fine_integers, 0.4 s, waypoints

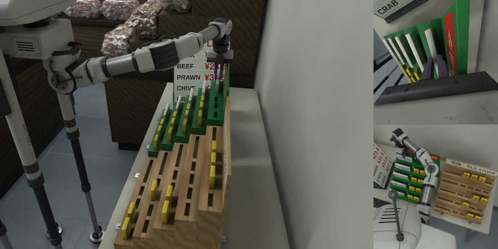R 779 328 269, 1 1 -100, 100 0 1, 11. Base. Camera 761 -900 783, -8 84 -54, 99 11 3
77890,32792,26928,-22153,-22263,-240,1101,0,0,0

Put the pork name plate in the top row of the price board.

77954,32726,26921,-22159,-22270,-233,2201,-4,-4,0
